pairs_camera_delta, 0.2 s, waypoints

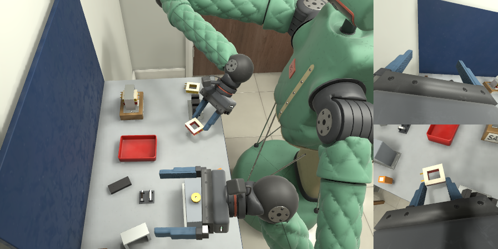R 48 -11 993, -53 76 38, -59 -65 49, 48. L -44 147 578, -100 4 6, 1 -75 67, 110. Camera 852, 0 -60 -80

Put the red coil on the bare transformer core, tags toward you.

R: position x=-3 y=-19 z=+6 rotation rx=+0.1 ry=-5.9 rz=-7.6 grip=-12 | L: position x=+0 y=+0 z=+0 rotation rx=-0.1 ry=+0.0 rz=+0.0
